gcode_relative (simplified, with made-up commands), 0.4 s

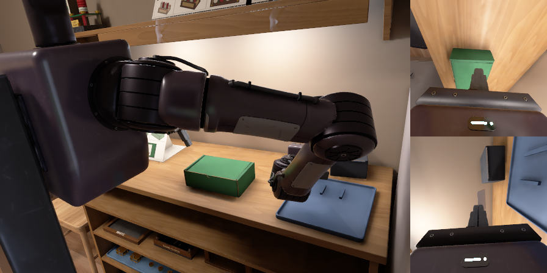R 642 -258 938, 98 6 -18, -18 -4 -98, 0. L 546 183 948, 17 -32 -93, 98 16 13, 0. Base. Camera -211 -571 1368, 71 62 -35, 62 -78 -12

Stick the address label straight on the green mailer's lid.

T1 G91 G1 X-53.7 Y75.0 Z0.5 A-0.1 B-0.4 C-1.9 S0.0
T2 G91 G1 X0.0 Y0.3 Z-0.1 A0.0 B0.0 C0.0 S0.3
